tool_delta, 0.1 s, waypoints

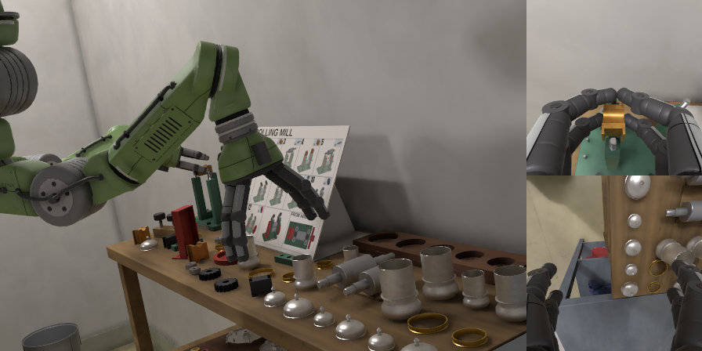R -22 246 972, 20 98 -5, 84 -14 52, 126, tips 18 -74 147, 18 74 147, -18 74 147, -18 -74 147. L -222 256 1939, 77 45 46, 51 0 -86, 0, tips 18 10 141, 18 -5 139, -18 -18 146, -18 17 146. Base. Camera 430, -3 16 99, 98 17 0

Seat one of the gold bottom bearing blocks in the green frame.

R500500500500500500500i500500500m500500500r500500500 L501500500499498500519t500510504i500486506m500506498r500494498 B500500500
